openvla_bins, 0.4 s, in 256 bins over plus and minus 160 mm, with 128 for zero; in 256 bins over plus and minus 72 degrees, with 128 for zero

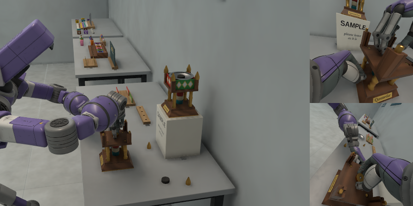R -173 132 1419, -3 92 40, -3 -40 92, 25, tips 15 24 124, 24 64 126, 6 65 126, -10 40 66. L -188 199 1507, 16 92 -35, -97 8 -22, 0, tips 19 -40 124, 17 -51 124, 7 -44 72, -10 -40 64. Base. Camera 833, 2 -92 -40

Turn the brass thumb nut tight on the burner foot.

128 128 128 126 187 154 19 129 142 124 127 123 126 128 121 125 128 128 126 128 128 128 128 128 128 0 128 128 128 128 128 128 128 128 128 128 128 128 128 128 128
